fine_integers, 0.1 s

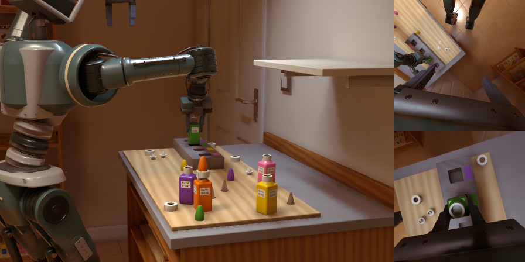R 544 -182 976, 21 28 -94, 80 -60 1, 39. L 412 60 1359, 0 0 -100, 0 100 0, 110. Base. Camera -931 -1433 1320, 75 63 -18, 64 -77 0
54438,-18171,97595,-26369,-13202,-4810,3909,41196,5984,135905,-8,-31415,9,11000,0,0,0

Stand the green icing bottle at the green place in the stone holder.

54600,-18425,97391,-26363,-13203,-4818,3572,41183,5979,135914,-6,-31417,8,11000,-27,6,-2
